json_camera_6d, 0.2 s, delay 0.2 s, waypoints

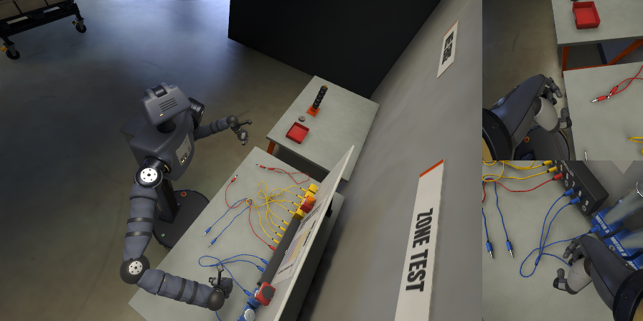R -111 556 1052, -53 15 83, 84 23 49, 14, tips 17 26 106, 17 67 108, 6 43 74, -10 40 66, -21 39 60. L 32 -109 1511, 21 90 37, -29 42 -86, 14, tips 17 -27 107, 17 -67 108, 6 -44 74, -10 -40 66, -21 -39 59. Base. Camera 1311, 11 -56 -82
{"right": {"position": [-0.111, 0.556, 1.052], "rotation": [0.121, -0.961, 0.247, 0.838, 0.232, 0.494], "gripper": 0.014, "thumb": [0.017, 0.026, 0.106], "index": [0.017, 0.067, 0.108], "middle": [0.006, 0.043, 0.074], "ring": [-0.010, 0.040, 0.066], "little": [-0.021, 0.039, 0.060]}, "left": {"position": [0.032, -0.109, 1.511], "rotation": [0.932, -0.073, -0.356, -0.294, 0.423, -0.857], "gripper": 0.014, "thumb": [0.017, -0.027, 0.107], "index": [0.017, -0.067, 0.108], "middle": [0.006, -0.044, 0.074], "ring": [-0.010, -0.040, 0.066], "little": [-0.021, -0.039, 0.059]}, "base": [0.000, 0.000, 0.000]}

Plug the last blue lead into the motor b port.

{"right": {"position": [-0.112, 0.522, 1.076], "rotation": [-0.355, -0.925, 0.134, 0.730, -0.184, 0.659], "gripper": 0.015, "thumb": [0.017, 0.026, 0.106], "index": [0.017, 0.067, 0.108], "middle": [0.006, 0.043, 0.073], "ring": [-0.010, 0.040, 0.065], "little": [-0.021, 0.039, 0.060]}, "left": {"position": [0.032, -0.110, 1.512], "rotation": [0.931, -0.074, -0.356, -0.294, 0.423, -0.857], "gripper": 0.014, "thumb": [0.017, -0.026, 0.106], "index": [0.017, -0.067, 0.108], "middle": [0.006, -0.044, 0.074], "ring": [-0.010, -0.040, 0.066], "little": [-0.021, -0.039, 0.059]}, "base": [0.000, 0.000, 0.001]}
